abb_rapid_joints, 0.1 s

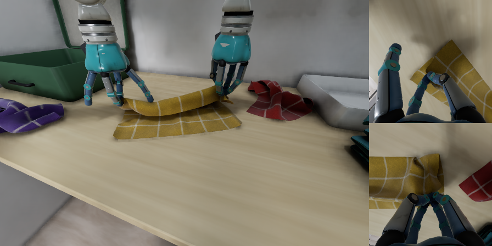R joints 95 34 -93 84 -84 71 14, 505 -89 874, 6 -1 -100, -59 -80 -3, 0, tips 0 -4 120, 5 0 124, 0 6 123, -10 0 123. L joints 84 50 -85 100 -90 77 76, 465 178 860, 0 1 -100, 99 16 0, 0, tips 0 0 122, 76 0 122, 0 -7 123, -75 0 122. Torso joints 404. Base. Head 2 36. Camera 165 3 1011, 81 3 -59, 4 -100 0
T_ROB_R: MoveAbsJ [94.5,34.2,-92.6,84.4,-84.5,71.4,14.4], vmax, fine, tool0;
T_ROB_R: g_MoveTo 0.0;
T_ROB_R: Set_thumb [0.0,-3.5,120.4];
T_ROB_R: Set_index [4.9,0.0,123.5];
T_ROB_R: Set_middle [0.0,5.8,122.9];
T_ROB_R: Set_ring [-9.6,0.0,123.1];
T_ROB_L: MoveAbsJ [83.6,49.7,-84.5,99.7,-90.5,76.5,76.1], vmax, fine, tool0;
T_ROB_L: g_MoveTo 0.0;
T_ROB_L: Set_thumb [0.0,0.3,122.3];
T_ROB_L: Set_index [75.5,0.0,122.2];
T_ROB_L: Set_middle [0.0,-7.4,123.3];
T_ROB_L: Set_ring [-75.3,0.0,122.1];
Set_torso [404.3];
Set_base [0.0,0.0,0.0];
Set_head [2.0,36.0];

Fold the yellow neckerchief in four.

T_ROB_R: MoveAbsJ [94.9,32.1,-92.1,78.8,-84.8,71.6,10.3], vmax, fine, tool0;
T_ROB_R: Set_thumb [0.0,18.0,102.7];
T_ROB_R: Set_index [-31.9,0.0,87.0];
T_ROB_R: Set_middle [0.0,-30.1,87.9];
T_ROB_R: Set_ring [26.9,0.0,89.4];
T_ROB_L: MoveAbsJ [84.1,49.4,-84.1,97.8,-89.6,77.1,75.4], vmax, fine, tool0;
T_ROB_L: Set_thumb [0.0,-25.6,100.0];
T_ROB_L: Set_index [75.5,0.0,122.3];
T_ROB_L: Set_middle [0.0,29.4,87.5];
T_ROB_L: Set_ring [-75.1,0.0,122.1];
